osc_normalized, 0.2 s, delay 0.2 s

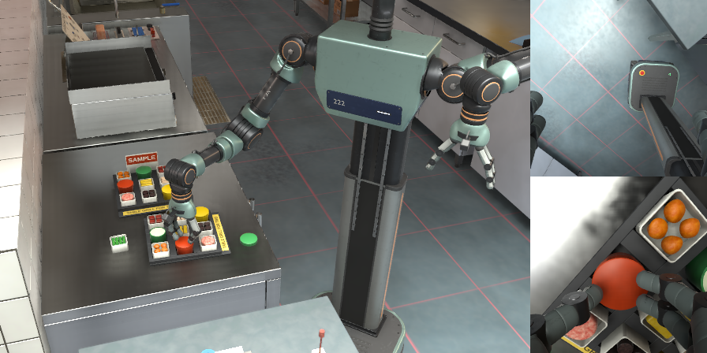R 483 -404 69, 0 -1 -100, -4 -100 1, 29, tips 0 -23 145, 12 23 146, -12 23 146. L 314 326 442, 0 0 -100, 0 -100 0, 126, tips 0 75 145, 12 -74 147, -12 -74 147. Base. Camera 1633 475 1226, -74 -39 -55, -47 88 2

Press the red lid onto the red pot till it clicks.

[-0.006, 0.006, -0.076, -0.013, 0.008, 0.001, 0.75, 0.000, 0.030, -0.011, 0.000, -0.016, -0.008, 0.000, -0.016, -0.010, -0.011, 0.011, 0.000, 0.000, 0.000, 0.000, -1.00, 0.000, 0.000, 0.000, 0.000, 0.000, 0.000, 0.000, 0.000, 0.000, 0.000, 0.000, 0.000]
